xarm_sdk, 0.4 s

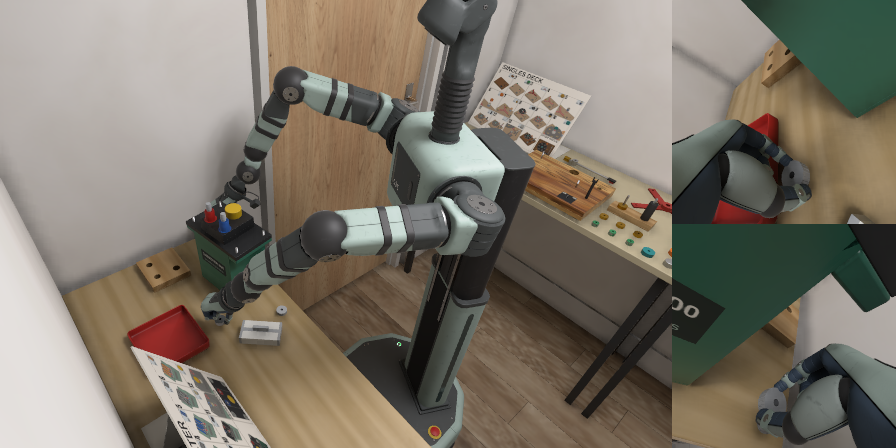R 568 -273 69, -1 1 -100, 99 12 -1, 13, tips 13 21 104, 12 55 106, 5 38 53, -9 36 47. L 590 42 35, 0 0 -100, -83 55 0, 12, tips 12 -22 105, 13 -57 105, 6 -37 57, -8 -35 50. Base. Camera 522 793 974, -21 -73 -65, -97 23 6
right.set_servo_cartesian([568.1, -273.2, 69.0, -179.7, -0.4, 96.8])
right.set_gripper_position(133)
right.move_thumb(12.8, 21.2, 104.1)
right.move_index(12.5, 55.3, 105.5)
right.move_middle(5.4, 37.6, 52.6)
right.move_ring(-8.6, 35.8, 47.3)
left.set_servo_cartesian([589.6, 41.6, 34.9, 179.9, -0.3, -123.5])
left.set_gripper_position(128)
left.move_thumb(12.4, -22.4, 104.7)
left.move_index(12.7, -57.2, 105.2)
left.move_middle(5.7, -37.0, 56.8)
left.move_ring(-8.4, -35.2, 50.0)
base.move(0.0, 0.0, 0.0)

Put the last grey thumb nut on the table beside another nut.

right.set_servo_cartesian([566.2, -275.0, 17.1, -179.5, 0.0, 91.7])
right.set_gripper_position(0)
right.move_thumb(13.9, 30.2, 102.1)
right.move_index(13.7, 46.5, 103.4)
right.move_middle(5.4, 37.7, 52.6)
right.move_ring(-8.5, 35.8, 47.2)
left.set_servo_cartesian([590.1, 42.7, 13.9, 180.3, -0.4, -124.1])
left.set_gripper_position(0)
left.move_thumb(12.9, -27.4, 103.7)
left.move_index(13.4, -53.1, 104.2)
left.move_middle(5.7, -37.0, 56.9)
left.move_ring(-8.4, -35.2, 50.1)
base.move(-0.1, -0.1, 0.0)
